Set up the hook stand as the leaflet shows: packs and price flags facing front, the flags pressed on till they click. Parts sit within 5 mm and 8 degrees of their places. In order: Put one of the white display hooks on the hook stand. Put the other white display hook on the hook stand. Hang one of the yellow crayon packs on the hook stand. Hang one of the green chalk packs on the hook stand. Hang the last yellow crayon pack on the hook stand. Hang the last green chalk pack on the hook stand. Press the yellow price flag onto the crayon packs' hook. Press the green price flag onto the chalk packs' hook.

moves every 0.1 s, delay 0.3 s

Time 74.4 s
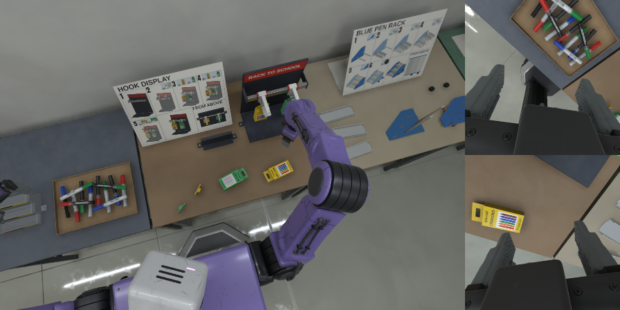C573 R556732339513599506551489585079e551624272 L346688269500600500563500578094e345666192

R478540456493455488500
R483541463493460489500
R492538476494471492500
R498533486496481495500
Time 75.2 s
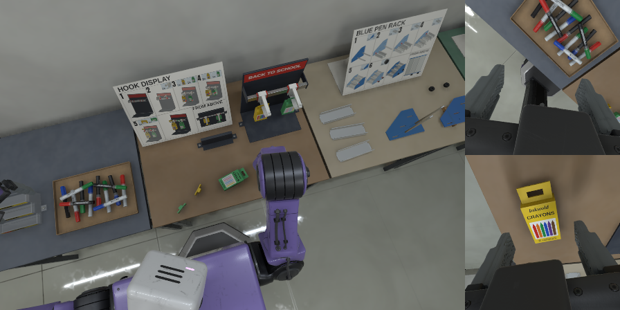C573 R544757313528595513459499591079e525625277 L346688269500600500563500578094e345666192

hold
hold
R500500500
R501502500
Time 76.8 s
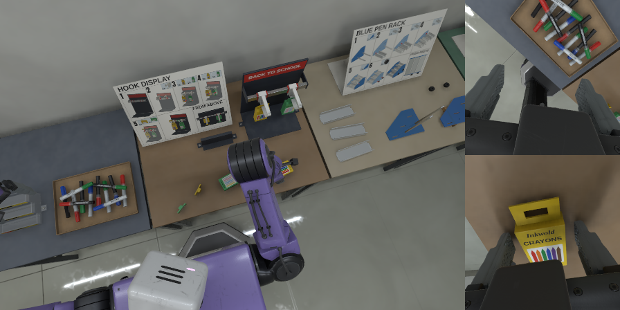C573 R549773315528595513458500591065e510641290 L346687269500600500563500578094e345666192

R500488500500501500490
R500475501502502501490
R497459508507507504500
R495449515514513507500
R492447524522521513500
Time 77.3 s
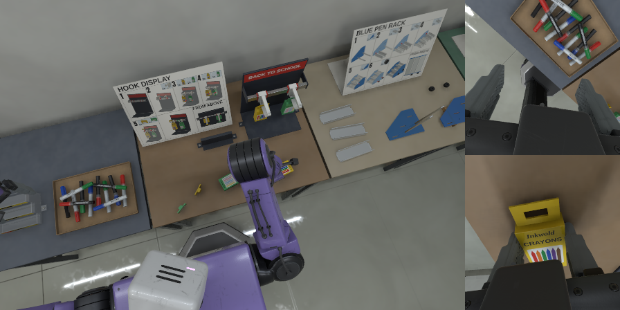C573 R549772315528595513458500591052e511640289 L346688269500600500563500578094e345666192

R491450531527527518500
R489456535530530522500
R489462536530530525500
R489468534529529529500
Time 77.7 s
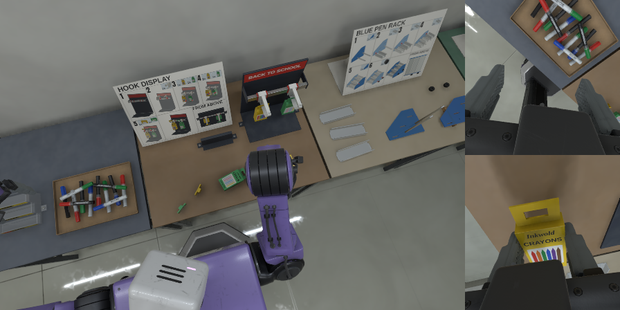C573 R548758318525595520468488594052e519627278 L346687269500600500563500578094e345666192

R490473531527527532500e503496495
R492478526525526534500e515498503
R493484521524524536500
R494491516522522539500
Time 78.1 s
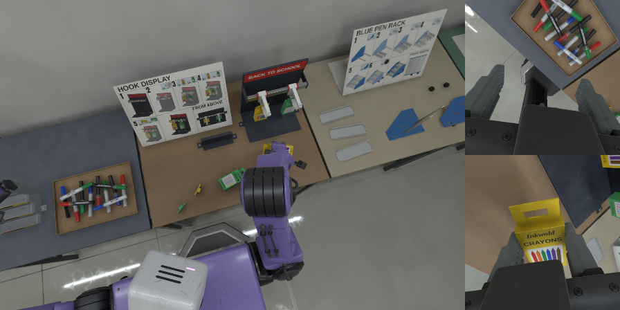C573 R544743330512588547510452587052e517621268 L346688269500600500563500578094e345666192

R495497513521520541500
R495501511519518543500
R496504511517515543500
R494504515515512542500
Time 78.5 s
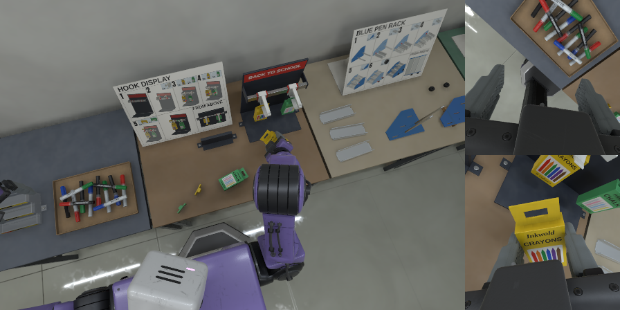C573 R540735339494569572562445557052e525621271 L346688269500600500563500578094e345666192

R493504520513508538500
R491503524509505528500
R492501524505502517500
R494500517502500508500
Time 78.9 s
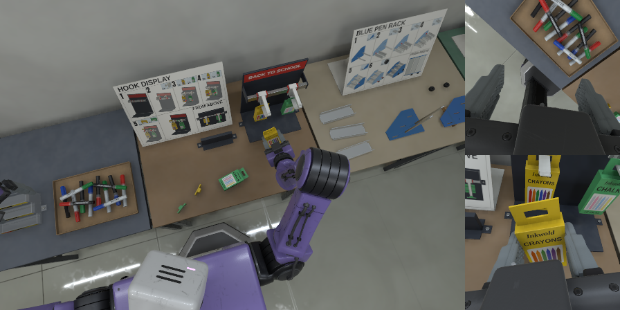C573 R538736344481545587592477532052e549629280 L346687269500600500563500578094e345666192

R496500508501500503500
hold
hold
hold
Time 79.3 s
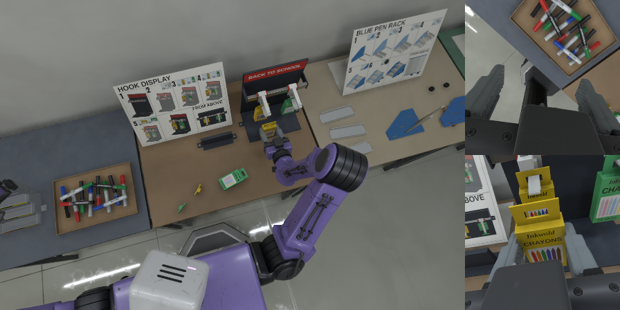C573 R536736352475531592596499527052e560637285 L346687269500600500563500578094e345666192

R498500505
R496499511
R495499515
R496499516499500500500
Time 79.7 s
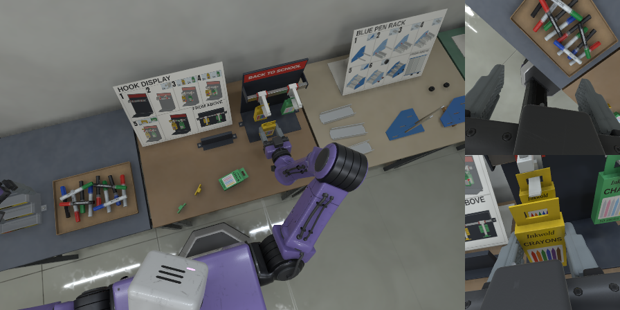C573 R536737352475531592596500527052e560638285 L346687269500600500563500578094e345666192

R496501515
R496502515
R496503515
R496502515
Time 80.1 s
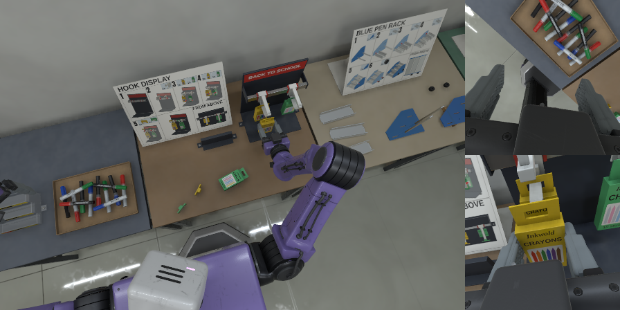C573 R534736357475531592596500527052e559639286 L346688269500600500563500578094e345666192

R496503513
R497502511
hold
R500501503
